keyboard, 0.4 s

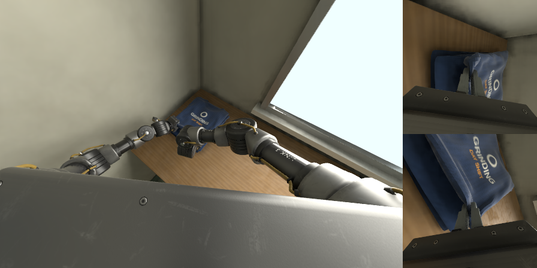R -17 728 386, 24 71 66, 62 -63 46, 7. L -161 728 499, 24 72 65, 62 -63 47, 7. Base. Head 6 60. Camera 812, 0 87 50, 100 0 0

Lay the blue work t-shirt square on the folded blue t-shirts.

R> a3 f10 s4 x1 L> a3 f10 s4 x1
